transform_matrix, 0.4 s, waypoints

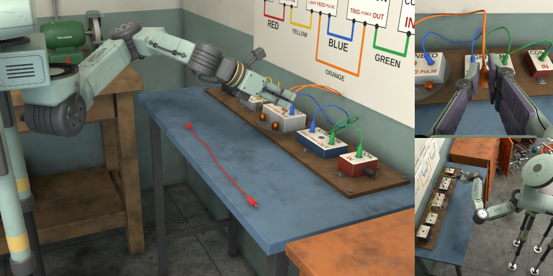R 789 -101 158, 87 -5 -49, -4 -100 4, 12. Base. Camera 235 -1085 542, 30 86 -41, 94 -33 -1
matrix: 0.487 -0.037 0.872 0.789 0.016 -0.999 -0.052 -0.101 0.873 0.039 -0.486 0.158; gripper: 0.012
base: 0.000 0.000 0.000

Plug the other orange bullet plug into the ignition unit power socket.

matrix: 0.191 0.031 0.981 0.865 0.016 -0.999 0.028 -0.120 0.981 0.011 -0.191 0.113; gripper: 0.000
